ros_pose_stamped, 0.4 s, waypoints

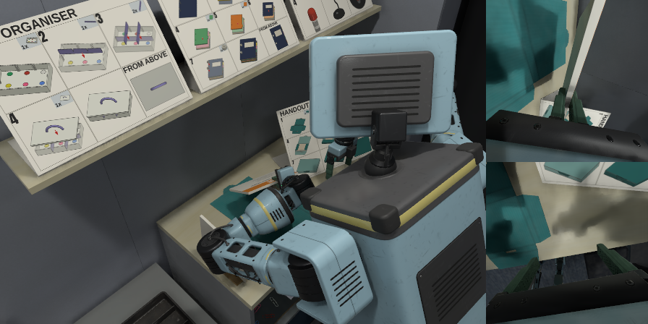R 398 -233 149, -1 6 -100, 13 -99 -6, 110. L 492 -19 156, 83 -20 -53, 51 -12 85, 9. Base. Camera -267 628 1063, 64 -43 -63, -60 -80 -6
right_pose: {position: {x: 0.3980, y: -0.2334, z: 0.1487}, orientation: {x: -0.997, y: -0.063, z: 0.001, w: 0.031}}
right_gripper: {position: 0.1100}
left_pose: {position: {x: 0.4918, y: -0.0187, z: 0.1558}, orientation: {x: 0.685, y: 0.541, z: 0.299, w: 0.384}}
left_gripper: {position: 0.0086}
base: {forward: 0.0000, left: 0.0000, turn_left: 0.000}

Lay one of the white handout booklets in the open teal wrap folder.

right_pose: {position: {x: 0.4027, y: -0.2296, z: 0.1488}, orientation: {x: -0.997, y: -0.067, z: 0.003, w: 0.031}}
left_pose: {position: {x: 0.4929, y: -0.0173, z: 0.1535}, orientation: {x: 0.686, y: 0.542, z: 0.298, w: 0.384}}
left_gripper: {position: 0.0003}
base: {forward: 0.0001, left: 0.0001, turn_left: 0.000}
